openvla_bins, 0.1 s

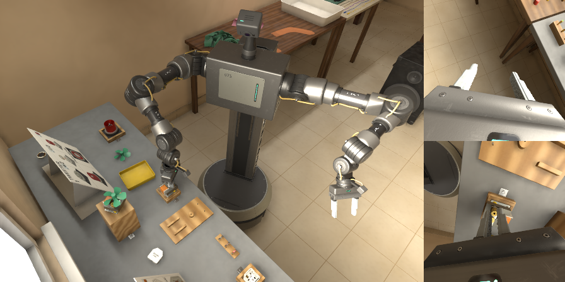R -181 196 1346, -2 68 73, -27 70 -66, 13. L 538 294 1181, 7 97 22, -99 9 -10, 73. Base. Camera 1216, 1 -68 -73

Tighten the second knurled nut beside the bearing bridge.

128 128 128 128 156 159 0 128 128 128 128 128 128 169 128 128 128
